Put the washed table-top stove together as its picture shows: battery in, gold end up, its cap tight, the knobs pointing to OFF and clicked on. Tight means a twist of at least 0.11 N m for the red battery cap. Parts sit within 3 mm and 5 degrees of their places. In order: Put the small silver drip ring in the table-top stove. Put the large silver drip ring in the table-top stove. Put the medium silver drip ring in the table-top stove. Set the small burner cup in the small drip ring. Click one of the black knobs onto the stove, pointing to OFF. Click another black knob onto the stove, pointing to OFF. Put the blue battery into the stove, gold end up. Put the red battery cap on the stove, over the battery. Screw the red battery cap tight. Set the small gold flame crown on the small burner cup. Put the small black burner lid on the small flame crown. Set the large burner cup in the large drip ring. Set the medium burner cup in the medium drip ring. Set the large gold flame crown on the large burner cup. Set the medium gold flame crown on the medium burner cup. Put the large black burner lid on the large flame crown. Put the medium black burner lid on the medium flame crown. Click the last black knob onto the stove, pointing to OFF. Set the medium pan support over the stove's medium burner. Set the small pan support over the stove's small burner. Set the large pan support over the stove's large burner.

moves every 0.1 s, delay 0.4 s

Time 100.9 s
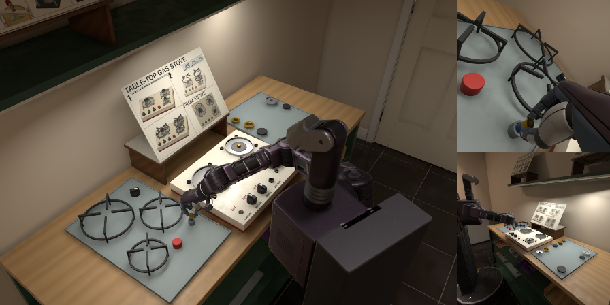C540 R466754476500600500404500529005t513526604i513551606m505537563r492534555l482532550e549704501

Rr500500498
Rm500500497r500500498l500500498
Rt501511497r500500498l500500498
hold
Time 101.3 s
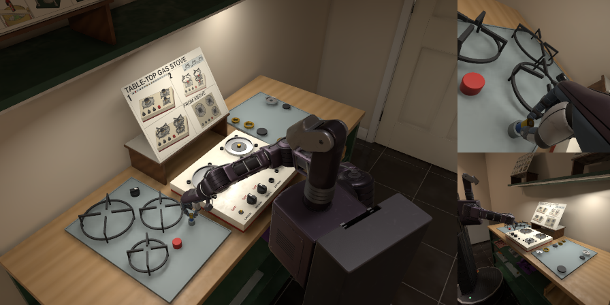C540 R466754476500600500404500529003t513528604i514549605m505537560r492534553l483533548e549704501

Rm500500498r500500498l500500498
R501498499
R501493499
R501485499m500500498r500501498l500501499
R504477501e503483506
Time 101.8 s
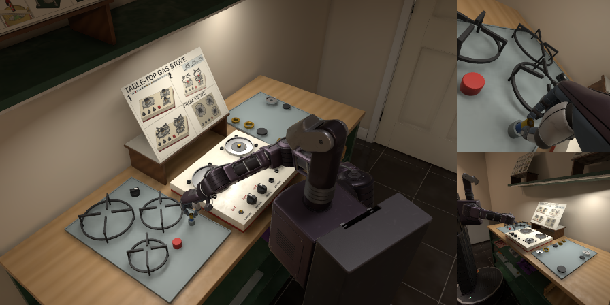C540 R466754476500600500404500529003t513528604i514549605m505537556r492533550l482533546e549704501

R510471505
R524474514
R537479521t502511496m500501499r499501499l500501499
R545484525
